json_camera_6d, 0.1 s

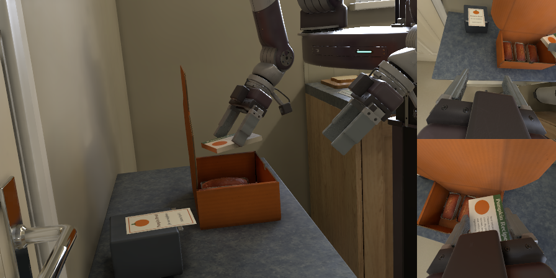R 49 -5 1189, -51 85 -11, -45 -15 88, 79. L 226 0 899, -65 73 20, 4 -23 97, 78. Base. Camera 398, -9 -97 -23
{"right": {"position": [0.049, -0.005, 1.189], "rotation": [-0.735, -0.499, -0.459, -0.446, -0.154, 0.882], "gripper": 0.079}, "left": {"position": [0.226, 0.000, 0.899], "rotation": [-0.761, -0.639, -0.117, 0.044, -0.230, 0.972], "gripper": 0.078}, "base": [0.000, 0.000, 0.000]}

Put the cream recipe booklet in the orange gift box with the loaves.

{"right": {"position": [0.050, 0.009, 1.148], "rotation": [-0.765, -0.561, -0.316, -0.239, -0.209, 0.948], "gripper": 0.074}, "left": {"position": [0.226, 0.000, 0.900], "rotation": [-0.760, -0.640, -0.117, 0.045, -0.231, 0.972], "gripper": 0.078}, "base": [0.000, 0.000, 0.000]}
